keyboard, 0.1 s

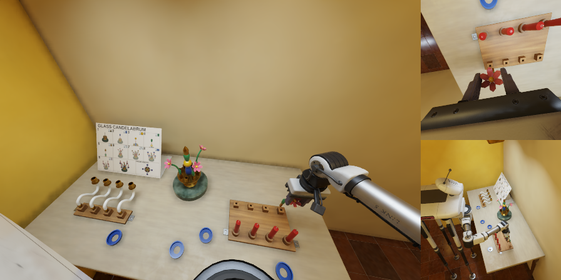R 320 512 273, 0 100 6, -100 -1 9, 42. Base. Camera 1485, 0 62 79, 100 0 0

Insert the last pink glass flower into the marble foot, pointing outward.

> a14 r13 w11 q7 x5
